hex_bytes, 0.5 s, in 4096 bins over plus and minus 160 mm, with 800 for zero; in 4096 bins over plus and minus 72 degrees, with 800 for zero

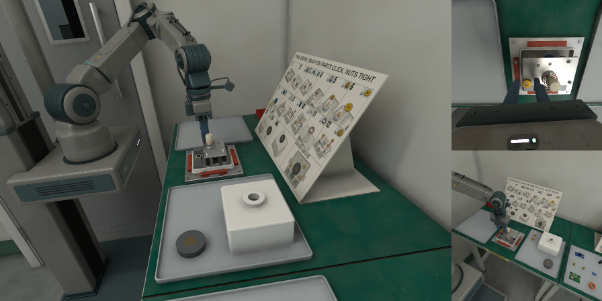R -89 305 679, 0 100 0, 19 0 -98, 30. Base. Camera 376, -4 47 88, 100 9 0

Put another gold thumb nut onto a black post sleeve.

7FB8046AD800800800B91800800800
